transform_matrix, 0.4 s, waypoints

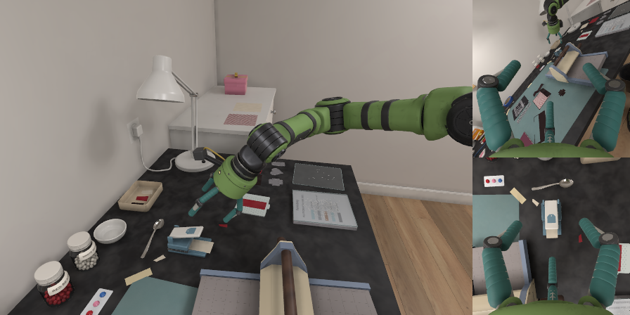R 464 -541 143, 42 -42 -81, -33 -90 29, 96. L 393 50 255, 11 -99 -7, -98 -9 -16, 102. Camera 681 -78 555, -48 -74 -48, -84 55 0
right matrix: 0.847 -0.331 0.416 0.464 -0.145 -0.897 -0.418 -0.541 0.512 0.294 -0.808 0.143; gripper: 0.096
left matrix: -0.157 -0.982 0.107 0.393 -0.086 -0.094 -0.992 0.050 0.984 -0.165 -0.070 0.255; gripper: 0.102

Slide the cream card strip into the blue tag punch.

done
